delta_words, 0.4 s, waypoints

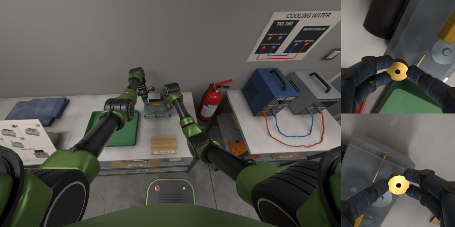R -23 758 543, 5 100 -7, 58 -9 -81, 18, tips 0 -19 145, 12 15 146, -12 16 146. L -188 757 589, -4 100 8, 42 8 -91, 17, tips 0 19 144, 12 -15 146, -12 -15 145. Base. Head 0 57. Camera 1719, 0 84 54, 100 0 0

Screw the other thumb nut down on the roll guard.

R up 1 ccw 1 open 4t500498500i500503500m500503500 L right 1 ccw 2 open 4t500503500i500497500m500497500 B500500500 E499499
